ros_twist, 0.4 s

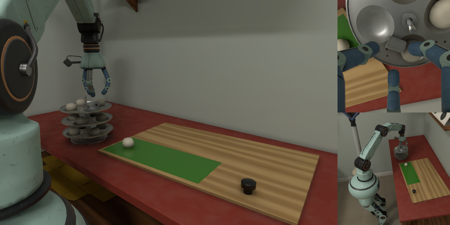R 439 456 194, 0 -1 -100, 77 63 -1, 44, tips 0 -30 147, 26 15 147, -26 15 147. Base. Camera -78 -383 362, 72 64 -26, 66 -75 -1

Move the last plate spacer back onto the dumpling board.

twist: {linear: {x: 0.002, y: 0.000, z: -0.039}, angular: {x: -0.01, y: 0.00, z: 0.06}}
gripper: {position: 0.045}
thumb: {thumb_x: 0.000, thumb_y: -0.003, thumb_z: 0.000}
index: {index_x: 0.000, index_y: 0.000, index_z: 0.000}
middle: {middle_x: 0.000, middle_y: 0.000, middle_z: 0.000}
cmd_vel: {linear: {x: 0.000, y: 0.000}, angular: {z: 0.000}}
